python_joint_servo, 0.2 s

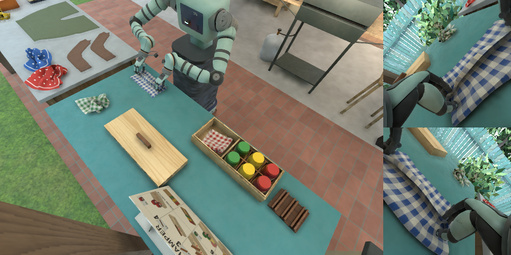R joints 44 44 -55 119 50 -102 104, 462 -128 797, 0 0 -100, 100 0 0, 20, tips 13 23 105, 18 56 106, 3 56 105. L joints 48 35 -57 114 51 -107 107, 468 78 796, -1 0 -100, -100 0 1, 19, tips 13 -24 104, 17 -55 105, 3 -55 105. Torso joints 220. Base. Camera 1006 773 1646, -45 -33 -83, -68 73 7
right.servo_j([0.770, 0.771, -0.959, 2.081, 0.871, -1.782, 1.808])
right.gripper.move(0.020)
right.move_thumb(0.013, 0.023, 0.105)
right.move_index(0.018, 0.056, 0.106)
right.move_middle(0.003, 0.056, 0.105)
left.servo_j([0.839, 0.618, -0.998, 1.984, 0.890, -1.872, 1.870])
left.gripper.move(0.019)
left.move_thumb(0.013, -0.024, 0.104)
left.move_index(0.017, -0.055, 0.105)
left.move_middle(0.003, -0.055, 0.105)
torso.move(0.220)
base.move(0.000, 0.000, 0.000)

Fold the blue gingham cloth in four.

right.servo_j([0.767, 0.771, -0.960, 2.078, 0.866, -1.777, 1.806])
right.move_thumb(0.012, 0.023, 0.105)
right.move_middle(0.004, 0.057, 0.105)
left.move_thumb(0.013, -0.023, 0.104)
